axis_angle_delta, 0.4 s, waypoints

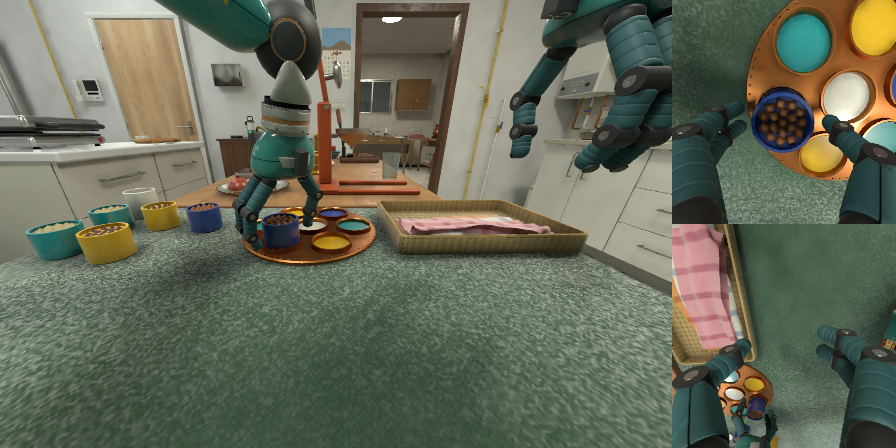R 424 -217 168, 0 0 -100, -100 0 0, 71, tips 0 -45 145, 12 44 146, -12 44 147. L 526 85 40, 16 15 -97, 70 -72 1, 83, tips 0 51 145, 12 -50 146, -12 -50 147. Base. Head 0 22. Camera 190 0 182, 93 0 -38, 0 -100 0

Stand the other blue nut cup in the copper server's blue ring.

right position: 0.0 0.0 0.0; gripper: 7.2; thumb: 0.0 0.0 0.0; index: 0.0 0.0 0.0; middle: 0.0 0.0 0.0
left position: 0.1 0.2 3.0; gripper: 8.4; thumb: 0.0 0.1 0.0; index: 0.0 -0.1 0.1; middle: 0.0 0.0 0.0
base: 0.0 0.0 0.0
head: 0.1 -0.1
